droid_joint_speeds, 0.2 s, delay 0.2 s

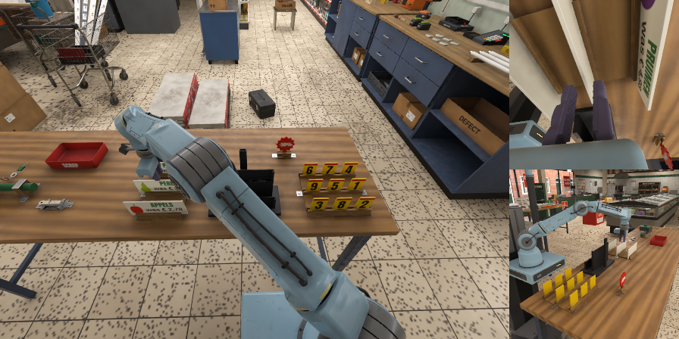R joints -50 58 -9 49 -18 87 108, 534 496 973, 1 -1 -100, 100 -1 1, 21. Torso joints 532. Camera 20 183 1519, 69 -2 -73, -2 -100 0

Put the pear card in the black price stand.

[-0.02, 0.03, 0.03, 0.22, 0.13, -0.31, 0.13, 0.70, 0.000]
